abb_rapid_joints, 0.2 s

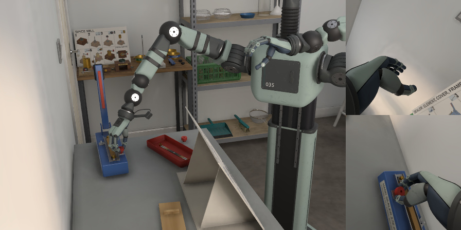R joints 132 39 -13 89 -6 -1 -31, 539 -475 81, 0 1 -100, 99 -17 0, 18, tips 10 23 104, 20 54 105, 5 54 104, -8 34 52. L joints 154 45 63 137 23 30 -32, 434 3 452, 59 -50 -64, -49 41 -77, 49, tips 12 -8 104, 17 -70 105, 4 -70 105, -11 -71 102. Torso joints 740. Base. Camera 1567 433 755, -78 -50 -37, -53 85 -4
T_ROB_R: MoveAbsJ [131.7,39.1,-13.1,89.0,-5.6,-1.4,-31.3], vmax, fine, tool0;
T_ROB_R: g_MoveTo 17.9;
T_ROB_R: Set_thumb [10.1,23.4,104.2];
T_ROB_R: Set_index [20.1,53.5,104.9];
T_ROB_R: Set_middle [4.7,54.4,104.3];
T_ROB_R: Set_ring [-8.3,33.7,51.5];
T_ROB_L: MoveAbsJ [154.2,45.1,63.2,137.2,22.9,30.0,-32.4], vmax, fine, tool0;
T_ROB_L: g_MoveTo 49.1;
T_ROB_L: Set_thumb [12.4,-8.5,104.1];
T_ROB_L: Set_index [17.3,-70.1,105.3];
T_ROB_L: Set_middle [3.8,-70.3,105.4];
T_ROB_L: Set_ring [-10.7,-71.1,102.1];
Set_torso [739.8];
Set_base [0.0,0.0,0.0];

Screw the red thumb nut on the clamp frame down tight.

T_ROB_R: MoveAbsJ [130.9,34.4,-7.9,92.4,11.1,6.0,-9.1], vmax, fine, tool0;
T_ROB_R: g_MoveTo 3.4;
T_ROB_R: Set_thumb [15.2,45.5,96.3];
T_ROB_R: Set_index [18.0,42.6,100.9];
T_ROB_R: Set_middle [4.3,45.2,101.0];
T_ROB_R: Set_ring [-8.3,33.7,50.1];
T_ROB_L: MoveAbsJ [154.2,45.0,63.3,137.2,22.9,30.1,-32.5], vmax, fine, tool0;
T_ROB_L: g_MoveTo 49.5;
T_ROB_L: Set_thumb [12.5,-8.3,104.1];
T_ROB_L: Set_index [17.3,-70.3,105.3];
T_ROB_L: Set_middle [3.8,-70.5,105.4];
T_ROB_L: Set_ring [-10.7,-71.3,102.1];
Set_base [0.1,0.2,0.0];
